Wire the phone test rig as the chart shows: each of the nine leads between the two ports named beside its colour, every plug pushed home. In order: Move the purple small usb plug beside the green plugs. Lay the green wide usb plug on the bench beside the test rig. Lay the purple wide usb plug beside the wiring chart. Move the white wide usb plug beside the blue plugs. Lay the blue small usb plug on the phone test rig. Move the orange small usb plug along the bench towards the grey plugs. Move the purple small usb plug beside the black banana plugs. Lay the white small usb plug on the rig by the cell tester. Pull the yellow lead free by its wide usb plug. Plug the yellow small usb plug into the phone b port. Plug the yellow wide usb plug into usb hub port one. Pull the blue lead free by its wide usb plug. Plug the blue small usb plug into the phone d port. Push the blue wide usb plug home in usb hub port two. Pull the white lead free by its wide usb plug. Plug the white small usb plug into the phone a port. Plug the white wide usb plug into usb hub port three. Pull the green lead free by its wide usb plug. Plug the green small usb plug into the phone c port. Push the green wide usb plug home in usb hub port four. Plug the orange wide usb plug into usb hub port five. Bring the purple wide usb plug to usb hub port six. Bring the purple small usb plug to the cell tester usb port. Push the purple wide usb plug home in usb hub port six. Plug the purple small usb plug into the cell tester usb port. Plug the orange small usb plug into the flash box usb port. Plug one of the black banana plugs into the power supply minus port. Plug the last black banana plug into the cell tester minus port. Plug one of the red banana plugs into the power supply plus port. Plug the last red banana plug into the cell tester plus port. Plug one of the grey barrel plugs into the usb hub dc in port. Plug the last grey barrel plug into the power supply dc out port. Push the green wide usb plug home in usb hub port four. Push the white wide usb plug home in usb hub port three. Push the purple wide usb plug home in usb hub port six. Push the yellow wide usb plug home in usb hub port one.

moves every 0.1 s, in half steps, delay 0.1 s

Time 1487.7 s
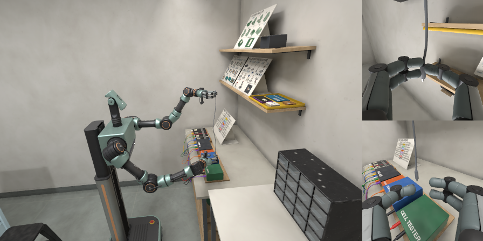C521 R542691554557514581582500442022t500480630i512519630m488519631e432702502 L554579571577500437563500577003t500512630i512493630m488491631e457640611

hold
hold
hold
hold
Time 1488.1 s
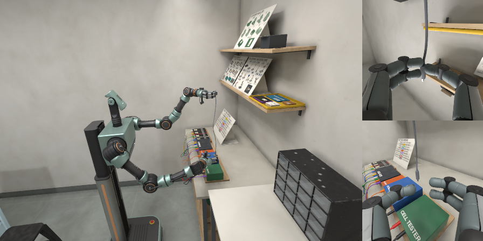C521 R542691554557514581582500442022t500480630i512519630m488519631e432702502 L554579571577500437563500577003t500512630i512493630m488491631e457640611

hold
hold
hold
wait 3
R508506532502500499500
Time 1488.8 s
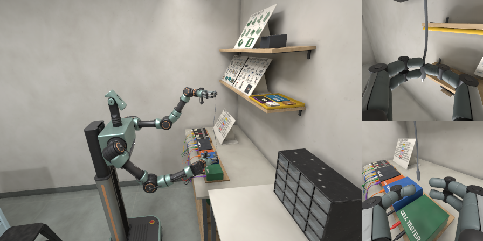C521 R542691554557514581582500442022t500480630i512519630m488519631e432702502 L554579571577500437563500577003t500512630i512493630m488491631e457640611

R521514563506500498500
R526516575506500498500
R525514568503500497500
R524508553
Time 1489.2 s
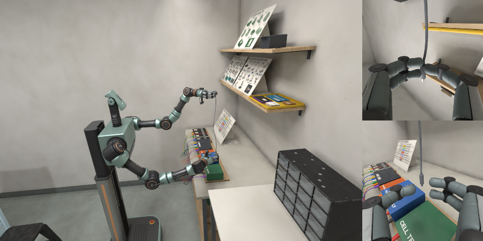C521 R546694564557511581582501442022t500480630i512519630m488519631e434700509 L554579571577500437563500577003t500512630i512493630m488491631e457640611

R519504536
R519500529
R517500527
R510500518
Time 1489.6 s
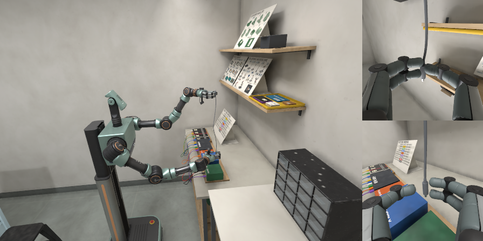C521 R552696573557510581582500443022t500480630i512519630m488519631e439694514 L554579571577500437563500577003t500512630i512493630m488491631e457640611

hold
hold
hold
hold
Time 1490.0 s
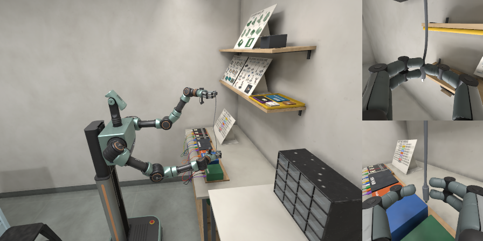C521 R553696576557510581582500442022t500480630i512519630m488519631e441692515 L554579571577500437563500577003t500512630i512493630m488491631e457640611

hold
hold
R499496496t500505500i500495500m500495500
R502496493499500498500
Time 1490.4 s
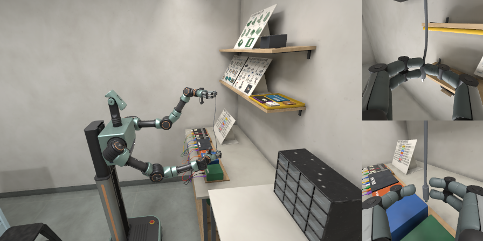C521 R553696576557510581582500442022t500480630i512519630m488519631e441692515 L554579571577500437563500577003t500512630i512493630m488491631e457640611

R501496494t500505500i500495500m500495500
Rt500503500i500495500m500495500
Rt500503500i500495500m500495500
Rt500503500i500495500m500495500
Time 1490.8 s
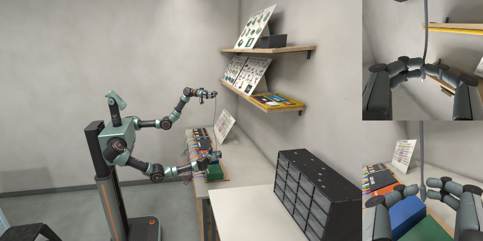C521 R554696575557510581582500442010t500485630i512513631m488513631e441692515 L554579571577500437563500577003t500512630i512493630m488491631e457640611

Rt500504500i500495500m500495500
Rt500500499i500499499m500499499
Rt500503498i500497499m500497499
Rt500505496i500496497m500495497
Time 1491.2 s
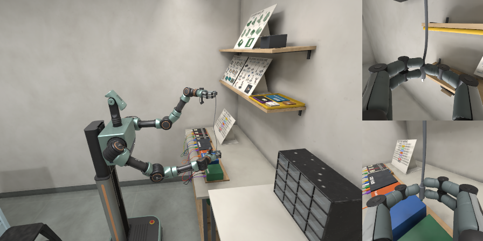C521 R554696575557510581582500442006t500487631i512509631m488510632e441692515 L554579571577500437563500577003t500512630i512493630m488491631e457640611

Rt500509495i500493496m500493496
Rt500512493i500490495m500490495
Rm500490494
Ri500491495
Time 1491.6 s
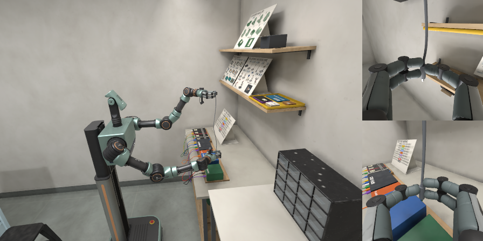C521 R554696575557510581582500442004t500488629i512508630m488509631e441692515 L554579571577500437563500577003t500512630i512493630m488491631e457640611

Rt500511493
Ri500491495
R496498498499500498500 L496502501
R486502499494494492500 L488534517509496508500
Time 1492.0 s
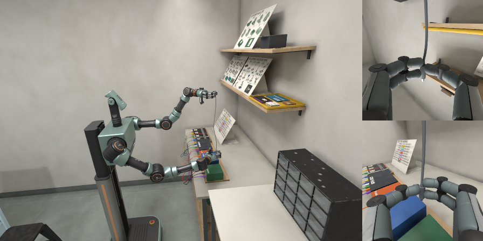C521 R554696575557510581582500442003t500488629i512508630m488509630e441692515 L554579571577500437563500577003t500512630i512493630m488491631e457640611

R472510497488488486500 L483572535521492516500
R465512498483484483500 L479594546526488522500
R465512498482484481500 L477594548526488522500
R465510495485482482500 L476594546525486524500
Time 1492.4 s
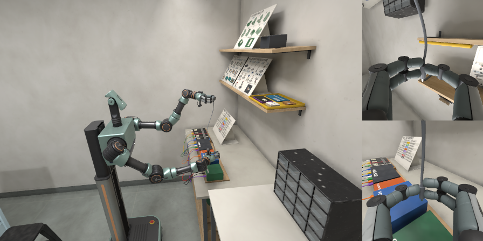C521 R549698575552512584585489449003t500488629i512508630m488509630e439694514 L551592577580515442559497580003t500512630i512493630m488491631e457647612

R466510494485482482500 L476594546525482524500
R468508496485482482500 L476596546523480525500
R467510498485484482500 L476594546519478526500
R466508497486482480500 L477596548517478527500
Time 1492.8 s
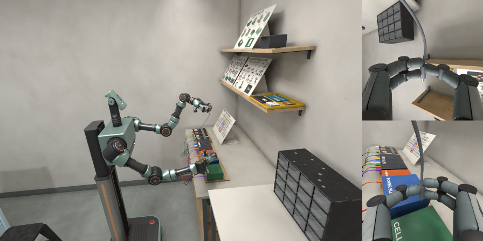C521 R543701574543516589588472462003t500488629i512508630m488509630e438696512 L547613587582537456550491586003t500512630i512493630m488491631e455657613

R468506496486482480500 L478594549516478526500
R471506496486482480500 L478594549515476527500
R469508497486482480500 L477596548513476528500
R471506496486484480500 L477592545512478527500
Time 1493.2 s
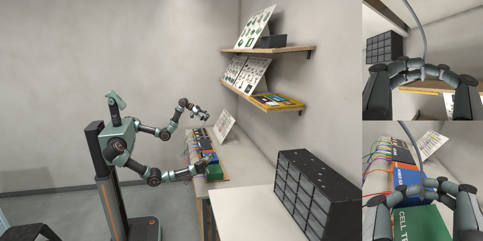C521 R536703573535520592587456477003t500488629i512508630m488509630e437697511 L542634599578557475537490592003t500512630i512493630m488491631e452667612

R471506496485484482500 L479596546512478527500
R472506497486482480500 L476596546510478528500
R473504499486482480500 L475592545510480528500
R473504496486482480500 L470596546510480528500
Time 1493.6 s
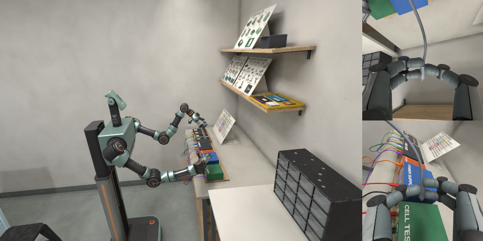C521 R530705573527525593581442492003t500488629i512508630m488509630e436698510 L538655608569572491524489596003t500512630i512493630m488491631e448675612

R475504498486482480500 L469596544512480527500
R475506498486482480500 L468592542512480527500
R475504498488482479500 L465594542510480528500
R476504496489482481500 L462592542510482525500
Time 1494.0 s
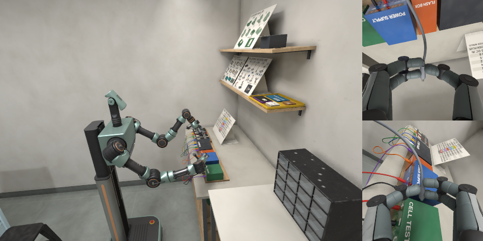C521 R525706572519531593572431509003t500488629i512508630m488509630e435698509 L531676618553585506513485598003t500512630i512493630m488491631e444682612

R476504496487482482500 L459594545512484527500
R477504498486482480500 L458592543512484527500
R479504499486482480500 L454588541512484527500
R479504497486482480500 L451590541512484527500
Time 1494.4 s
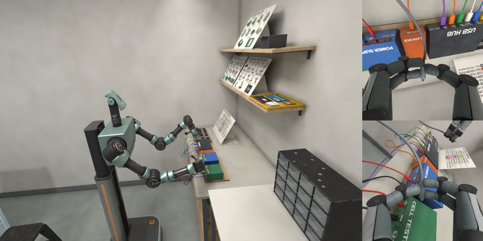C521 R520708571511537592559423524003t500488629i512508630m488509630e435699510 L523696628535592519504479598003t500512630i512493630m488491631e438689614

R481504495486482480500 L449588542512486527500
R482504497486482480500 L445586543512486527500
R483504498487482482500 L445582540510486525500
R483504498486482480500 L459576532509490521500
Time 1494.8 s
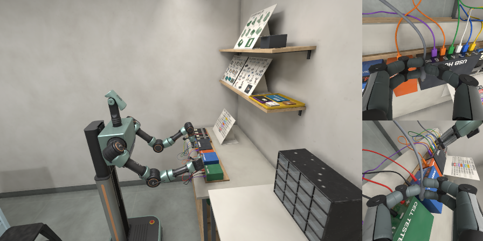C521 R517710571506545589543419538003t500488629i512508630m488509630e435698511 L512715637514595529499471596003t500512630i512493630m488491631e433696617

R483504498486484480500 L480566519506494513500
R485504497486482480500 L496560508
R485504497487482482500 L507554502501500502500
R490500498493488488500 L507532499
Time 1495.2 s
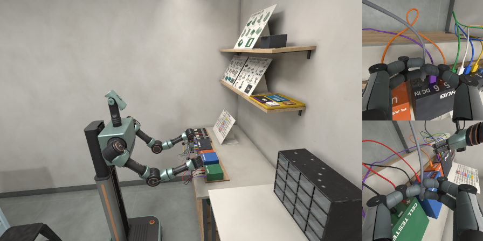C521 R513711570501553585526418551003t500488629i512508630m488509630e435698512 L507731642502594534497466594003t500512630i512493630m488491631e429699619

R494498499496496495500 L503510500
hold
L499496498
hold
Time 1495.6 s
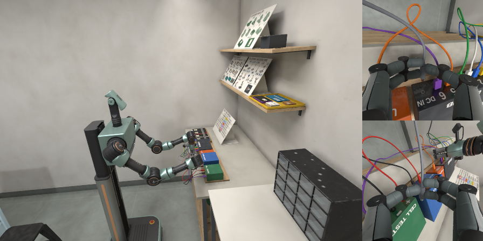C521 R512711570500556583519419555003t500488629i512508630m488509630e435698513 L508735642502594534497466594003t500512630i512493630m488491631e429699619

hold
hold
L500498497
hold
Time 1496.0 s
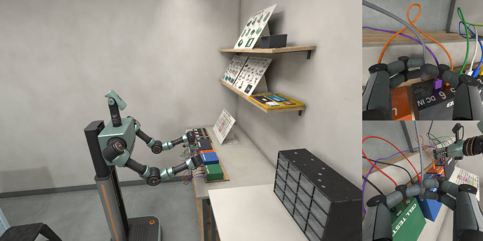C521 R512711570500556583519419555003t500488629i512508630m488509630e435698513 L508735642502594534497466594003t500512630i512493630m488491631e429699619

hold
hold
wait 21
L510496502
L524496504
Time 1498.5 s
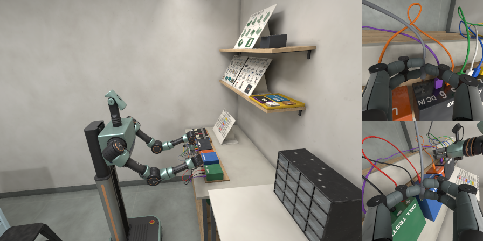C521 R512711570500556583519419555003t500488629i512508630m488509630e435698513 L508735642502594534497466594003t500512630i512493630m488491631e429699618

L529496504
L527498504
L515498503
R497498500
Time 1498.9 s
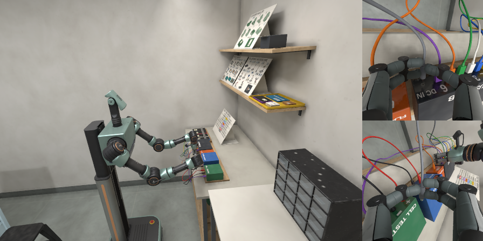C521 R512712570500556583519419555003t500488629i512508630m488509630e435698513 L514735643502594534497466594003t500512630i512493630m488491631e434694619

hold
hold
hold
hold
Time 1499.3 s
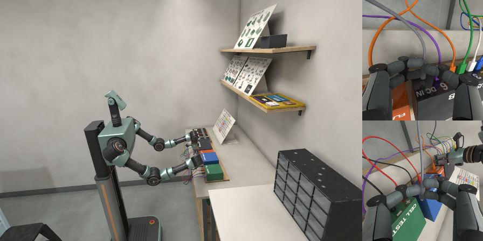C521 R512712570500556583519419555003t500488629i512508630m488509630e435698513 L515735643502594534497466594003t500512630i512493630m488491631e435693619

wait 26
L503498500
L506498501
L506498501
L504498499
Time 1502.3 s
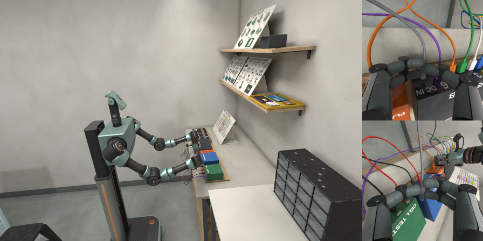C521 R512712570500556583519419555003t500488629i512508630m488509630e435698513 L516735643502594534498466594003t500512630i512493630m488491631e436693619

L502498499
L502498499
L503496500
L504494499
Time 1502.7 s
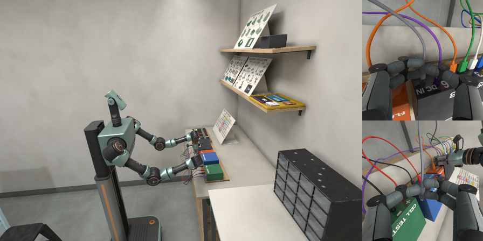C521 R512711570500556583519419555003t500488629i512508630m488509630e435698513 L516735643502594534497466594003t500512630i512493630m488491631e436692619

L507494499
L510496499
L513496500
L514496501502500499500
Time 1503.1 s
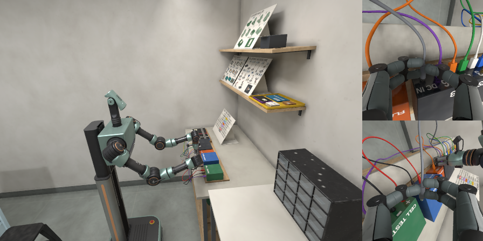C521 R512711570500556583519419555003t500488629i512508630m488509630e435698513 L517735643501594534498466594003t500512630i512493630m488491631e437691620

hold
hold
hold
L514494501
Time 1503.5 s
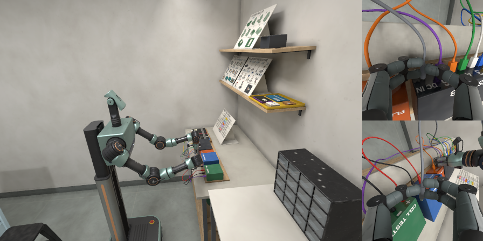C521 R512711570500556583519419555003t500488629i512508630m488509630e435698513 L518735643501594535498465594003t500512630i512493630m488491631e438690619

L517492502
L516494500
L514496501
hold
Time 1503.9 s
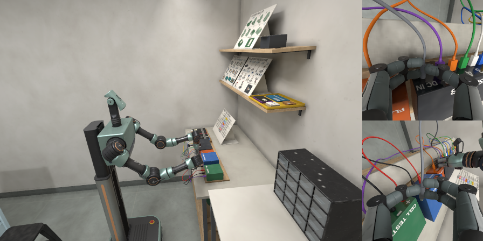C521 R512711570500556583519419555003t500488629i512508630m488509630e435698513 L519735643501594535498465594003t500512630i512493630m488491631e439688620

L514494501
hold
hold
hold
L503496500
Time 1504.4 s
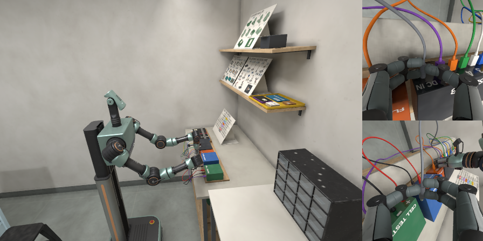C521 R512711570500556583519419555003t500488629i512508630m488509630e436698513 L519735643501594535498465594003t500512630i512493630m488491631e440688620

L494496499
L494498499
L494498499
hold
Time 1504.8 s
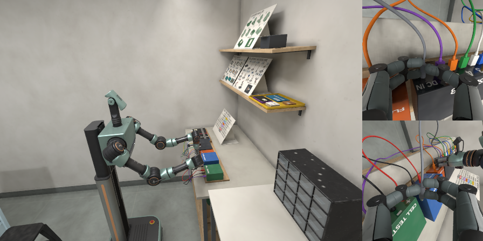C521 R513712570500556583519419555003t500488629i512508630m488509630e435698513 L519735643502594535497465594003t500512630i512493630m488491631e438690619

hold
R499496498
R502494499499500498500 L499496498t500492495i500504497m500506496
R504492499 Lt500501498i500496499m500498498
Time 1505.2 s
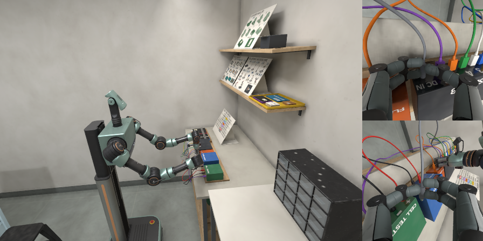C521 R513712570500556583519419555003t500488629i512508630m488509630e435698513 L519735643502594535497466594003t500512630i512493630m488491631e438690619

R503492500496500498500 L499494498t500507501i500491500m500492500
R503492500 L499486496t500508501i500490501m500492500
R504494499497502500500 L499478493t500506501
R504494499497502500500 L498470488i500497500
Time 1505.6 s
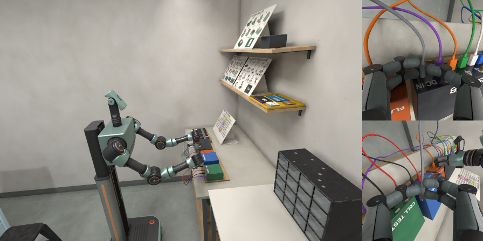C521 R514710570501558581518420557003t500488629i512508630m488509630e436697514 L519734643502594535497466594014t500517630i512486630m488485631e438689619

R503492497 L497460487i500499500m500499500
R502492499497500500500 L491446489
R502492499496500498500 L488438492
R503492500 L496432483496502495500
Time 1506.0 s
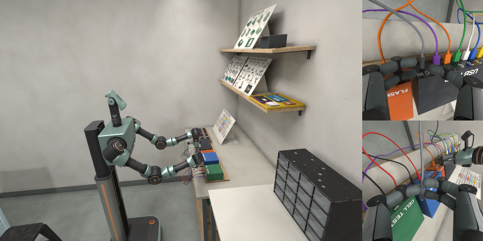C521 R515709570501560580519421558003t500488629i512508630m488509630e437696514 L518726641502594534497466594020t500519630i512483631m488482631e439689618

R503492500497500500500 L510428471493506488500t500499500
R504494499497502500500 L527426457487510482500
R504492499497502500500 L539428447484512477500
R503492497497500500500 L542426444483514473500
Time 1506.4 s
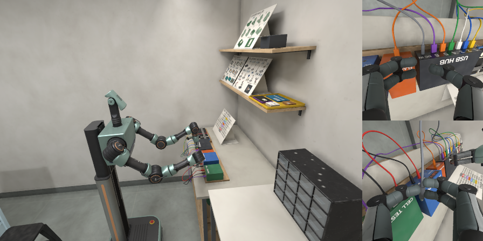C521 R516708570502562579518422560003t500488629i512508630m488509630e439694515 L521712635511595529499471596019t500519630i512483631m488482631e441686616

R502492499497500500500 L542424447483514473500
R502492499496500498500 L545422447481516471500
R503492500 L546426449481516471500
R503492500497502500500 L549430446481514471500
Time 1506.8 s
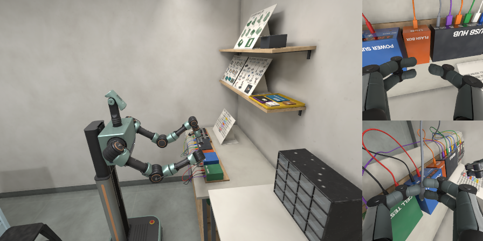C521 R517707570502563577518424562003t500488629i512508630m488509630e440693515 L531696623531594515504483598019t500518630i512483631m488482631e444682613

R503494500497502500500 L547436448484510472500
L529462466490506482500
R499496498
hold
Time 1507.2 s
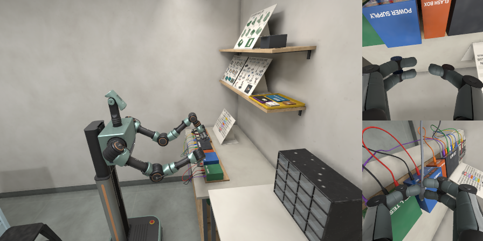C521 R518707570503565576519425563003t500488629i512508630m488509630e441692516 L541684613548588502510492599019t500518630i512483631m488482631e447678611

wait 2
L497498500
hold
L496498501
hold
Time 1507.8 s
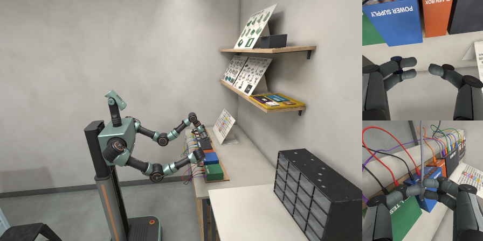C521 R518706570503565576519425563003t500488629i512508630m488509630e441692516 L541684613549587502510492599019t500518630i512483631m488482631e446678612

hold
hold
B499502504
B497509515
B494518530
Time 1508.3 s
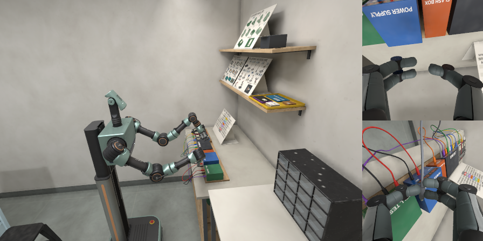C521 R518706570503565576518425563003t500488629i512508630m488509630e441692516 L540684614549587502510492599019t500518630i512483631m488482631e446678612

B491528545
B488535558
B486540567
B485542571
